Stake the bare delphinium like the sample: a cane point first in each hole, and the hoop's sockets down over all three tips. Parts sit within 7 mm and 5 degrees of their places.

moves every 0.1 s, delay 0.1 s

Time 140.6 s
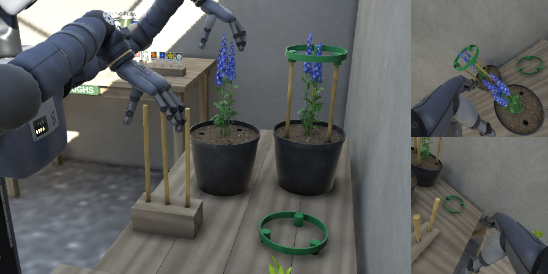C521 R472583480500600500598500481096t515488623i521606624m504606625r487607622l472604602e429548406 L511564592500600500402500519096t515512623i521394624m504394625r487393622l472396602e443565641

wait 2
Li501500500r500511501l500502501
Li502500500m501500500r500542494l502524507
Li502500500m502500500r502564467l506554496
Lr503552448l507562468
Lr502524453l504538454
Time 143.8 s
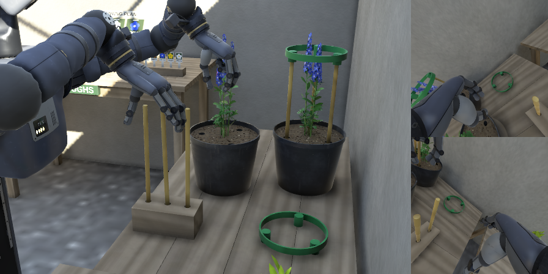C521 R472583480500600500598500481096t515488623i521606624m504606625r487607622l472604602e429548406 L507578536500600500406500533027t515474624i524432625m506432625r490460566l478461560e466562616

B486500479
R498499499 L498499499 B474501461
B465502447
B462502444
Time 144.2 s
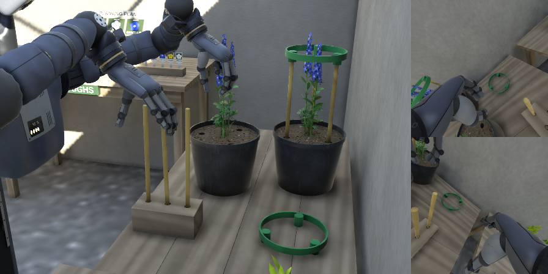C521 R462584474499600500596501473096t515488623i521606624m504606625r487607622l472604602e408548403 L502579527499600500409500541027t515474624i524432625m506432625r490460566l478461560e466562608

B467501452
B477501468
B490500485
R505502501 L505503501
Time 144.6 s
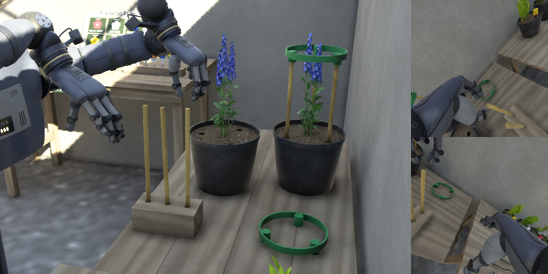C521 R442583465500600500592500461096t515488623i521606624m504606625r487607622l472604602e385548402 L488578513500600500414500552027t515474624i524432625m506432625r490460566l478461560e464562600

L503502500
hold
hold
hold
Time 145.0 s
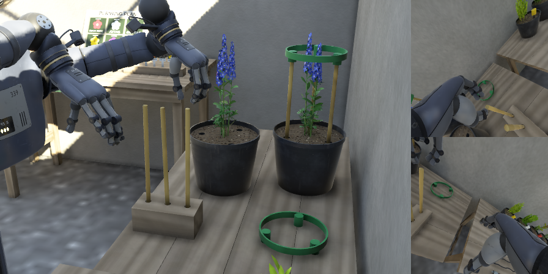C521 R443584466500600500592500461096t515488623i521606624m504606625r487607622l472604602e386548402 L489579513500600500414500552027t515474624i524432625m506432625r490460566l478461560e464562601

hold
hold
R500500500
hold
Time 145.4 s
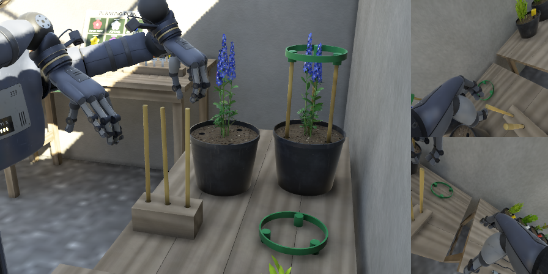C521 R443583466500600500592500462096t515488623i521606624m504606625r487607622l472604602e386548402 L489578513500600500414500552027t515474624i524432625m506432625r490460566l478461560e464562601

L499501500
L500506502
L500512503t500497500i500504500m500504500
L499520503t500496500i500505500
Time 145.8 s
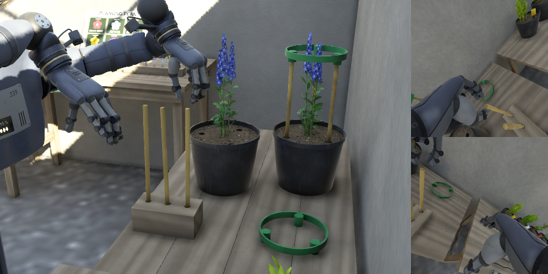C521 R443583466500600500592500462096t515488623i521606624m504606625r487607622l472604602e386548402 L489580514500600500414500552027t515474624i524432625m506432625r490460566l478461560e464563602

L499525501i500505500m500504500
L500522500t500497500i500505500m500504500
L499517500t500497500i500505500m500504500
L499510500t500497500i500505500m500504500
